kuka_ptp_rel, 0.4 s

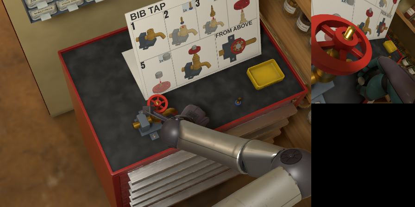R joints 66 86 51 106 37 -58 -68, 502 -209 15, 0 0 -100, 72 -70 0, 16, tips 14 31 124, 24 62 125, 6 60 125, -10 43 56, -22 41 51. Torso joints 962. Base. Camera 1 29 1300, 42 -11 -90, -19 -98 4

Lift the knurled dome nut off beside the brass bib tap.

GRIP(31.0)
SET_thumb({thumb_x 0.4, thumb_y -6.6, thumb_z 0.2})
SET_index({index_x -0.2, index_y 7.1, index_z 0.1})
SET_middle({middle_x 0.0, middle_y 8.8, middle_z 0.1})
SET_ring({ring_x 0.1, ring_y -2.0, ring_z 6.1})
SET_little({little_x 0.1, little_y -1.6, little_z 4.4})
